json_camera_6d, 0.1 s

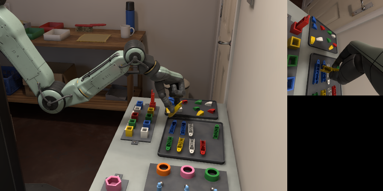R 115 40 1140, 29 95 10, 73 -29 62, 3, tips 19 40 149, 21 70 150, 8 54 76, -13 51 68. Base. Camera 617, 1 -91 -42
{"arm": {"position": [0.115, 0.040, 1.140], "rotation": [-0.617, 0.104, 0.780, 0.731, -0.292, 0.617], "gripper": 0.003, "thumb": [0.019, 0.040, 0.149], "index": [0.021, 0.070, 0.150], "middle": [0.008, 0.054, 0.076], "ring": [-0.013, 0.051, 0.068]}, "base": [0.000, 0.000, 0.000]}

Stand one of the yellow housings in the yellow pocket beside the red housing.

{"arm": {"position": [0.080, 0.021, 1.172], "rotation": [-0.666, 0.361, 0.653, 0.550, -0.354, 0.756], "gripper": 0.000, "thumb": [0.022, 0.058, 0.143], "index": [0.024, 0.052, 0.144], "middle": [0.008, 0.054, 0.075], "ring": [-0.013, 0.051, 0.068]}, "base": [0.000, 0.000, -0.001]}
